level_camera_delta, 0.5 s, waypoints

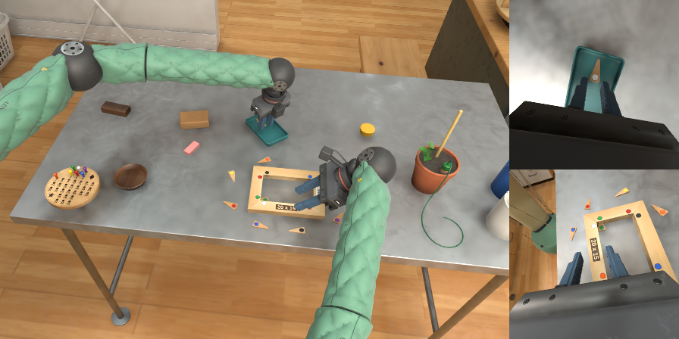R 134 805 599, -72 69 7, 10 0 100, 42. L 55 844 914, -12 98 15, 81 0 58, 24. Camera 867, 2 76 65, 100 -2 0

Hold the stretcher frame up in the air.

R488544501499500501460 L498422468502481485476
